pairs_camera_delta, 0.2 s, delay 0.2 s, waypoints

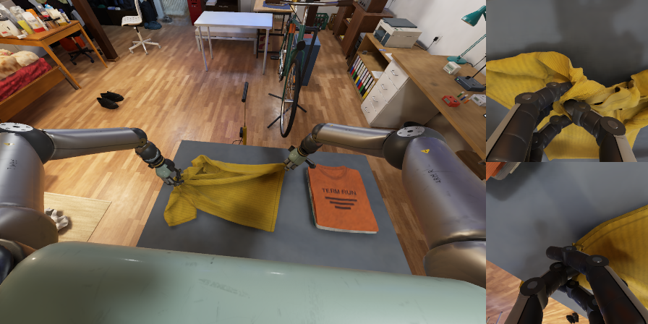R 248 14 907, -22 43 88, -59 65 -47, 0, tips 0 8 140, 23 -15 138, 0 22 152, -23 -14 139. L -332 96 847, 27 62 74, 35 -77 52, 1, tips 0 5 143, 23 1 145, 0 -14 150, -23 5 144. Base. Head 5 55. Camera 835, 0 -57 -82

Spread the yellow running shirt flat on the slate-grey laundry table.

R: position x=+1 y=+0 z=+0 rotation rx=+0.2 ry=-0.2 rz=+0.2 thumb thumb_x=+0 thumb_y=+15 thumb_z=-14 index index_x=+0 index_y=+0 index_z=+0 middle middle_x=+0 middle_y=-36 middle_z=-15 ring ring_x=+0 ring_y=+0 ring_z=+0 | L: position x=-8 y=-1 z=+3 rotation rx=-0.4 ry=+0.7 rz=-0.5 grip=-1 thumb thumb_x=+0 thumb_y=-1 thumb_z=-1 index index_x=+0 index_y=-2 index_z=+1 middle middle_x=+0 middle_y=+13 middle_z=-5 ring ring_x=+0 ring_y=-2 ring_z=+1 | base forward=+1 left=+0 turn_left=+0.0 | head pan=+0.0 tilt=-0.2
